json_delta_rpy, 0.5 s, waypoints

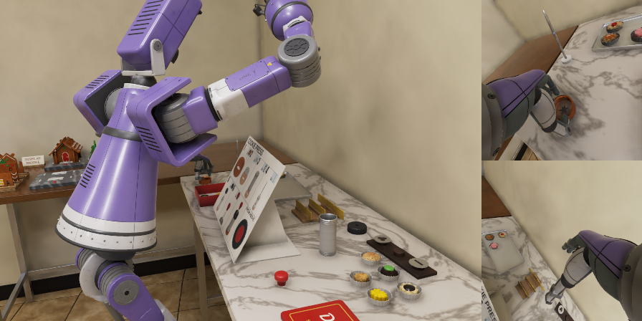R 501 -155 516, 0 0 -100, 100 0 0, 96, tips 15 -12 123, 21 106 124, 4 106 125, -13 107 122. L 500 401 20, 4 -12 -99, -94 -33 0, 32, tips 16 -15 109, 16 -79 109, 6 -44 74, -10 -41 66. Base. Camera -448 -1009 559, 61 75 -26, 76 -64 -4

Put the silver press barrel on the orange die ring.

{"left": {"position": {"x": 0.2, "y": 0.1, "z": 22.0}, "rotation": {"roll": 6.6, "pitch": 2.3, "yaw": 0.1}, "thumb": {"thumb_x": -0.3, "thumb_y": 0.3, "thumb_z": 0.0}, "index": {"index_x": -0.1, "index_y": -0.2, "index_z": 0.0}, "middle": {"middle_x": 0.0, "middle_y": 0.0, "middle_z": -0.4}, "ring": {"ring_x": 0.0, "ring_y": 0.0, "ring_z": 0.1}}, "base": {"forward": 0.0, "left": -0.1, "turn_left": 0.0}}
